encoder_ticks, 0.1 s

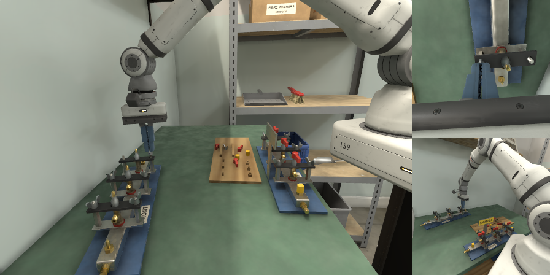R joints 20 51 79 0 50 -102, 660 -221 111, -1 0 -100, 99 -14 -1, 2. Torso joints 601. Base. Camera 643 373 320, -23 -92 -31, -97 25 -3
2278,2625,2952,2049,2618,888,2,601,0,0,2048

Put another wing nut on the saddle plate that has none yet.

2278,2629,2954,2049,2612,889,0,601,0,0,2048
